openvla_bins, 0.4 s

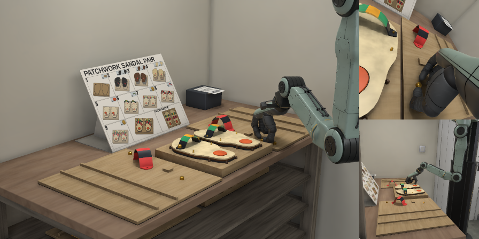R 297 77 2024, -2 95 32, -38 -30 87, 10, tips 23 35 129, 24 78 130, 8 52 89, -13 48 80. Base. Camera 673, 1 -96 -29

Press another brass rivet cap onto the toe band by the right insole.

128 128 128 128 128 128 6 127 132 128 128 124 129 128 128 128 128 128 128 128 128 128
